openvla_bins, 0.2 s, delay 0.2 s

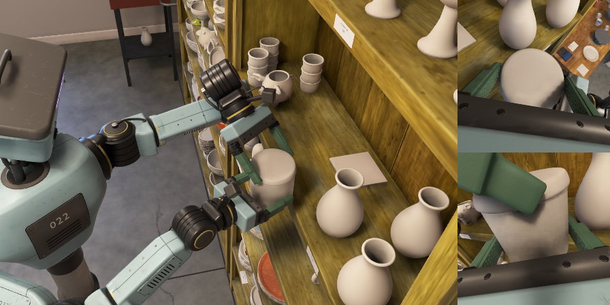R 96 74 967, 79 -37 48, 61 56 -57, 95. L 93 26 920, 52 84 11, -67 49 -56, 100. Camera 2237, 0 -72 -69

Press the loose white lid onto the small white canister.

128 128 127 128 129 127 199 128 131 130 129 128 128 211
